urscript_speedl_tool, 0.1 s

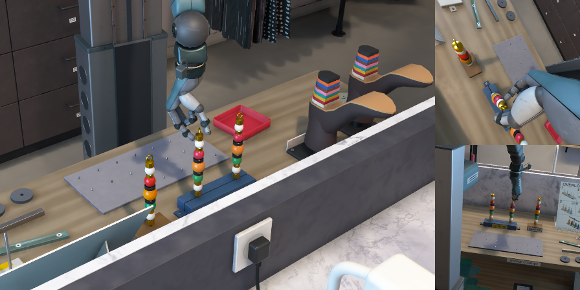R -10 849 1372, 51 80 -31, -68 60 41, 20, tips 15 23 125, 15 71 125, 7 44 74. Base. Camera 1048, 2 54 84, 100 -4 0

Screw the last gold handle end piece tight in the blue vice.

speedl(in_tool([0.010, 0.001, -0.001, 0.00, -1.18, -1.56]), a=5)
rq_move(202)
set_thumb([0.000, 0.000, 0.000])
set_index([0.000, 0.000, 0.000])
set_middle([0.000, 0.000, 0.000])
set_base([0.000, 0.000, 0.00])
